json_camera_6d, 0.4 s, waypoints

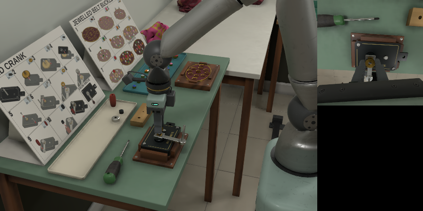R 1 59 1130, 2 86 52, 17 -51 84, 22. Camera 729, -1 -86 -52
{"arm": {"position": [0.001, 0.059, 1.130], "rotation": [-0.985, -0.075, 0.154, 0.170, -0.512, 0.842], "gripper": 0.022}}

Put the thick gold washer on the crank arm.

{"arm": {"position": [0.001, 0.066, 1.135], "rotation": [-0.985, -0.075, 0.154, 0.170, -0.512, 0.842], "gripper": 0.000}}
